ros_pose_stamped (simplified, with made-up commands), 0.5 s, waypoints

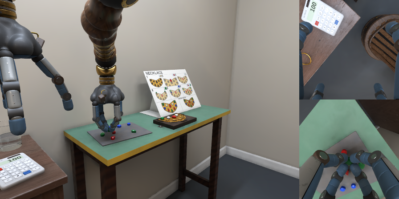R 686 -102 57, 1 0 -100, 99 14 1, 13, tips 0 -17 178, 16 -1 177, 0 16 177, -16 0 178. L 469 220 223, 0 0 -100, 0 -100 0, 195, tips 0 110 179, 110 0 179, 0 -110 179, -110 0 179. Camera -4 240 323, 76 -62 -20, -63 -78 0
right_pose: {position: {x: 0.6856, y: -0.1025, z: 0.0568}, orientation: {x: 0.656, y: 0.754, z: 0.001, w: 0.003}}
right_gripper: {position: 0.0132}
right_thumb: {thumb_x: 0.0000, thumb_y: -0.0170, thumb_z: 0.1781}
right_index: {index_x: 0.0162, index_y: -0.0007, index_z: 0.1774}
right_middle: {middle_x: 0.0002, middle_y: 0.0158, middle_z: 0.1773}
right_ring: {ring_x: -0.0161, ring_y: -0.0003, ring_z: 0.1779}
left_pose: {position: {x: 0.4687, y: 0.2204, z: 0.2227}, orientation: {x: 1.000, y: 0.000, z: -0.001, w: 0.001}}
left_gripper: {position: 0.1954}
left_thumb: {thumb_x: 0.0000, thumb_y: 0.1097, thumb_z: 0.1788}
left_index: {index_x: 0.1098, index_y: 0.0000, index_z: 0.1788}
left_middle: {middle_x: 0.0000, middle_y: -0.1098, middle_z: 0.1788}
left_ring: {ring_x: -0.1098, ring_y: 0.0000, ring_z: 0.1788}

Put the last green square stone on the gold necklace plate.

right_pose: {position: {x: 0.7075, y: -0.2936, z: 0.0744}, orientation: {x: 0.662, y: 0.749, z: 0.000, w: 0.001}}
right_gripper: {position: 0.0000}
right_thumb: {thumb_x: 0.0000, thumb_y: -0.0147, thumb_z: 0.1770}
right_index: {index_x: 0.0121, index_y: -0.0003, index_z: 0.1754}
right_middle: {middle_x: 0.0002, middle_y: 0.0122, middle_z: 0.1756}
right_ring: {ring_x: -0.0118, ring_y: 0.0000, ring_z: 0.1756}
left_pose: {position: {x: 0.4690, y: 0.2200, z: 0.2225}, orientation: {x: 1.000, y: 0.000, z: -0.002, w: 0.000}}
